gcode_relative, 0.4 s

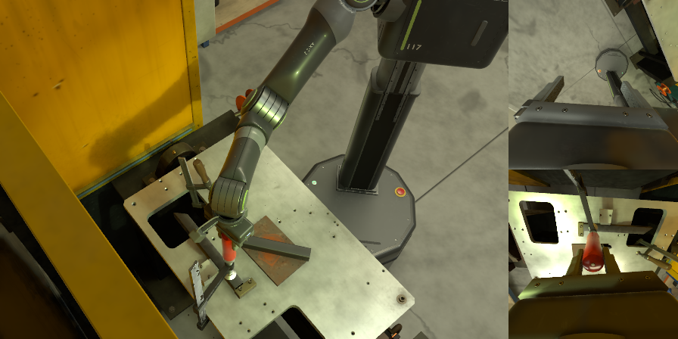R 616 -462 256, 0 0 -100, -60 -80 0, 34. L 311 319 563, 0 0 -100, 0 -100 0, 110. Camera 1143 -387 1421, -53 -3 -85, -11 99 4

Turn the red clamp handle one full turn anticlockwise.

T1 G91 G1 X-0.1 Y0.0 Z0.0 A0.1 B0.3 C12.8 S0.0
T2 G91 G1 X0.0 Y0.1 Z0.0
